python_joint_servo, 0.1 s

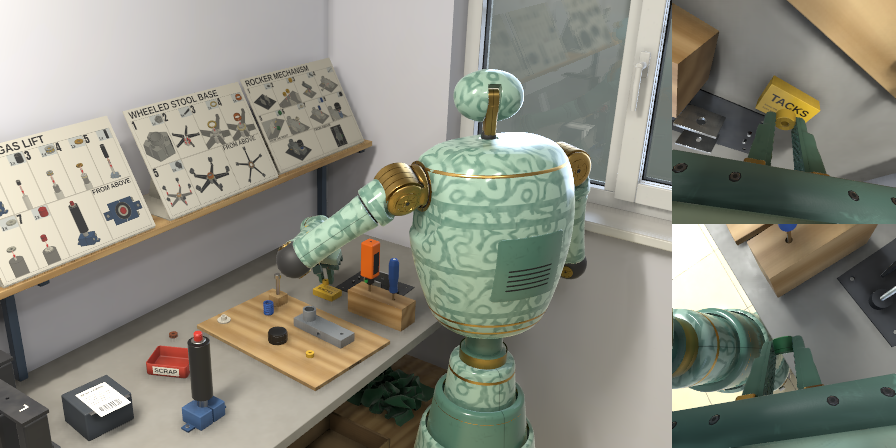R joints 5 17 -38 128 79 -118 -7, 249 -15 109, -10 52 -85, 98 17 -1, 20. L joints 27 52 -42 104 75 -75 15, 452 271 67, 28 -25 -93, 66 75 0, 20. Torso joints 368. Base. Camera -1556 1062 1164, 85 -35 -39, -38 -93 0
right.servo_j([0.088, 0.288, -0.667, 2.226, 1.386, -2.051, -0.129])
right.gripper.move(0.020)
left.servo_j([0.464, 0.903, -0.736, 1.812, 1.308, -1.301, 0.263])
left.gripper.move(0.020)
torso.move(0.368)
base.move(0.000, 0.000, 0.000)

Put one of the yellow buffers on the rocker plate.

right.servo_j([0.088, 0.288, -0.667, 2.226, 1.387, -2.050, -0.130])
right.gripper.move(0.010)
left.servo_j([0.574, 0.769, -0.794, 1.722, 1.328, -1.381, 0.204])
left.gripper.move(0.012)
